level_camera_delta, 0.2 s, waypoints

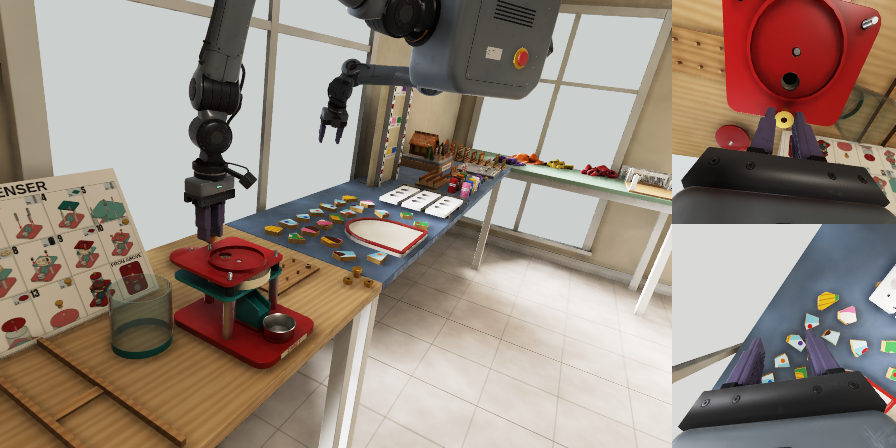R 7 270 1661, -10 93 36, 97 0 26, 57. L -225 363 836, 2 100 1, -50 1 -87, 26. Base. Camera 550, 4 35 94, 99 -12 0

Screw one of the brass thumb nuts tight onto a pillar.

L500504500500500500488 B500500500
